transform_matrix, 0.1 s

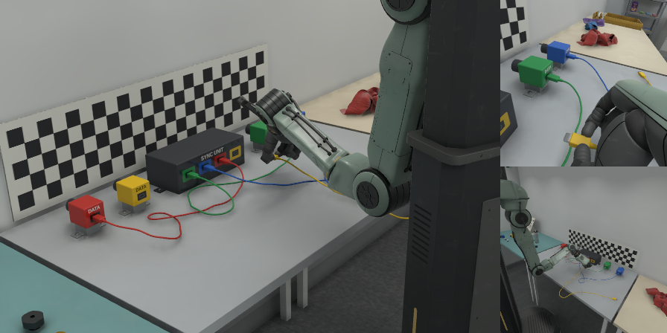R 609 27 50, 39 15 -91, 37 -93 1, 3, tips 23 39 128, 24 70 131, 8 54 76, -14 52 67. Base. Camera -908 787 744, 84 -38 -39, -43 -90 -3
matrix: 0.843 0.366 0.394 0.609 0.335 -0.931 0.148 0.027 0.421 0.008 -0.907 0.050; gripper: 0.003; thumb: 0.023 0.039 0.128; index: 0.024 0.070 0.131; middle: 0.008 0.054 0.076; ring: -0.014 0.052 0.067
base: 0.000 0.000 0.000

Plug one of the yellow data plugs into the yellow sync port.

matrix: 0.830 0.406 0.382 0.614 0.367 -0.914 0.174 0.042 0.420 -0.005 -0.908 0.045; gripper: 0.000; thumb: 0.025 0.052 0.123; index: 0.027 0.057 0.124
